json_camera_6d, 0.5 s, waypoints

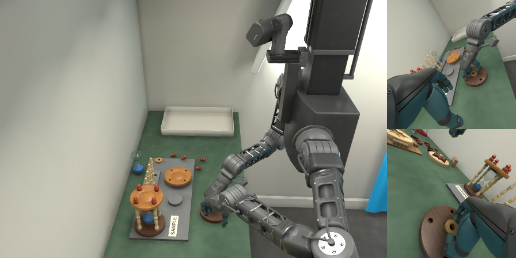R 91 351 1570, 1 83 55, -87 28 -41, 18, tips 17 24 106, 17 70 108, 6 45 63, -10 42 56. L 88 326 1321, 1 82 57, 53 48 -70, 66, tips 15 -7 124, 21 -87 126, 4 -88 125, -12 -88 122. Base. Camera 1184, -1 -83 -56
{"right": {"position": [0.091, 0.351, 1.570], "rotation": [0.496, 0.478, -0.725, -0.868, 0.281, -0.409], "gripper": 0.018, "thumb": [0.017, 0.024, 0.106], "index": [0.017, 0.070, 0.108], "middle": [0.006, 0.045, 0.063], "ring": [-0.010, 0.042, 0.056]}, "left": {"position": [0.088, 0.326, 1.321], "rotation": [0.849, -0.310, 0.429, 0.529, 0.476, -0.702], "gripper": 0.066, "thumb": [0.015, -0.007, 0.124], "index": [0.021, -0.087, 0.126], "middle": [0.004, -0.088, 0.125], "ring": [-0.012, -0.088, 0.122]}, "base": [0.000, 0.000, 0.000]}

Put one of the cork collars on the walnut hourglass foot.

{"right": {"position": [0.090, 0.354, 1.571], "rotation": [0.496, 0.478, -0.724, -0.868, 0.281, -0.409], "gripper": 0.003, "thumb": [0.018, 0.029, 0.104], "index": [0.018, 0.064, 0.106], "middle": [0.006, 0.045, 0.063], "ring": [-0.010, 0.042, 0.056]}, "left": {"position": [0.088, 0.326, 1.322], "rotation": [0.848, -0.311, 0.430, 0.530, 0.476, -0.701], "gripper": 0.066, "thumb": [0.015, -0.006, 0.124], "index": [0.022, -0.087, 0.125], "middle": [0.004, -0.088, 0.125], "ring": [-0.012, -0.088, 0.122]}, "base": [0.000, 0.000, 0.000]}
